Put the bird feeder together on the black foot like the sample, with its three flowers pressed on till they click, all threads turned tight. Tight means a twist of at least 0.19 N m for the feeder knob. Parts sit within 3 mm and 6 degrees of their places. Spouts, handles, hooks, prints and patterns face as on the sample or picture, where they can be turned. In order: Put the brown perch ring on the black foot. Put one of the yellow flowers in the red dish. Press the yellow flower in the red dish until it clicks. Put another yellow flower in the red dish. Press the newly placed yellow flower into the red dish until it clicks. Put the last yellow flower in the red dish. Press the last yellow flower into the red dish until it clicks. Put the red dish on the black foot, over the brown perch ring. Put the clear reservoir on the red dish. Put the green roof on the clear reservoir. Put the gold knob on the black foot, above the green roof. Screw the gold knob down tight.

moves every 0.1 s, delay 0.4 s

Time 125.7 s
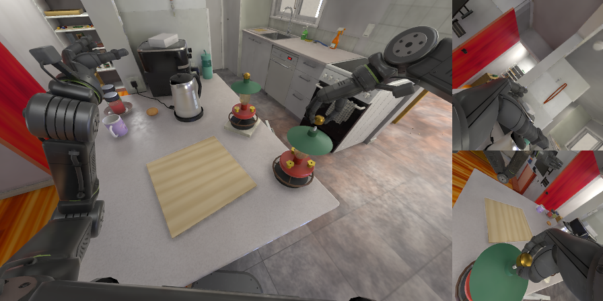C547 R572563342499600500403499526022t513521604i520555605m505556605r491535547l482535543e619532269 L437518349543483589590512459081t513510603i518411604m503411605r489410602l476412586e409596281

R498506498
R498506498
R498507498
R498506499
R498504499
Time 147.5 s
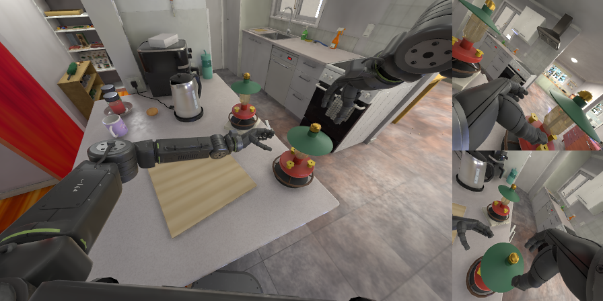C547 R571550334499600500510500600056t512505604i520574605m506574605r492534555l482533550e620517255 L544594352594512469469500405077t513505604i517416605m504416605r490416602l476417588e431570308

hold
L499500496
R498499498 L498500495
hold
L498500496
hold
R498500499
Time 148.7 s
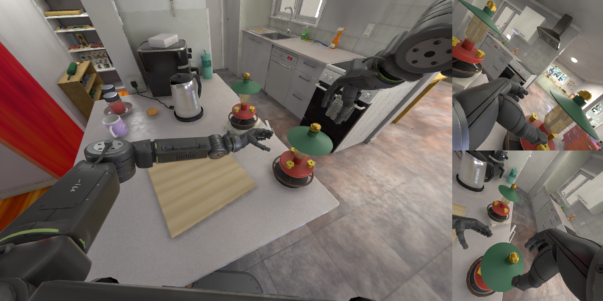C547 R571550334499600500510500600056t512505604i520574605m506574605r492534555l482533550e620517254 L543594351594512469469500405077t513505604i517416605m504416605r490416602l476417588e430570307

hold
hold
hold
hold
hold
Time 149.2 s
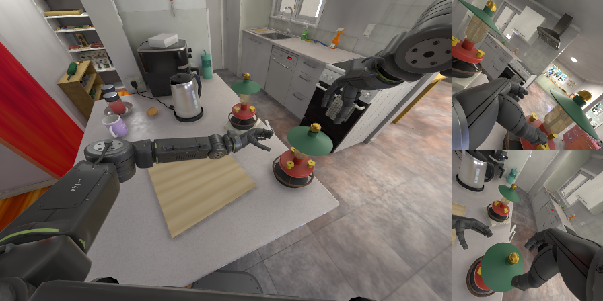C547 R571550334499600500510500600056t512505604i520574605m506574605r492534555l482533550e620517255 L543594351594512469469500405077t513505604i517416605m504416605r490416602l476417588e430570307

done
